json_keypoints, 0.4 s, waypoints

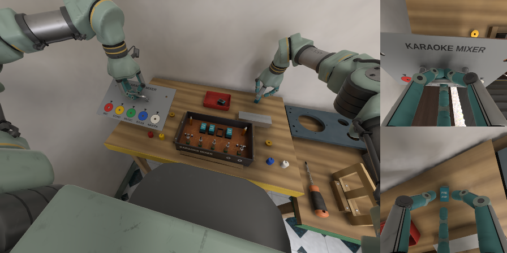R 717 -178 55, 21 1 -98, -80 -58 -18, 36, tips 0 -25 147, 23 13 147, -23 13 147. L 441 326 160, 0 0 -100, 50 -86 0, 0, tips 0 7 146, 5 -2 146, -6 -3 145. Base. Camera 100 21 494, 59 16 -79, 25 -97 0
{"right": {"points": [691.6, -179.4, 172.2, 739.4, -161.9, 60.0, 695.0, -194.0, 49.9], "thumb": [0.0, -25.5, 146.6], "index": [22.5, 13.2, 146.6], "middle": [-22.6, 12.9, 146.6]}, "left": {"points": [441.1, 325.4, 280.4, 446.0, 316.9, 160.4, 436.0, 334.2, 160.4], "thumb": [0.0, 7.2, 146.1], "index": [4.7, -2.4, 145.9], "middle": [-6.2, -2.7, 145.4]}, "base": [0.0, 0.0, 0.000]}

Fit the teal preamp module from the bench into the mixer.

{"right": {"points": [689.4, -163.7, 145.0, 735.8, -163.4, 32.0, 698.7, -190.0, 26.1], "thumb": [0.0, -21.0, 146.6], "index": [18.5, 10.7, 146.6], "middle": [-18.6, 10.9, 146.6]}, "left": {"points": [441.0, 324.8, 281.8, 448.6, 312.3, 161.7, 433.1, 338.4, 161.8], "thumb": [0.0, -8.6, 136.3], "index": [-15.0, 8.3, 130.9], "middle": [12.7, 7.4, 131.4]}, "base": [0.1, 0.3, 0.000]}
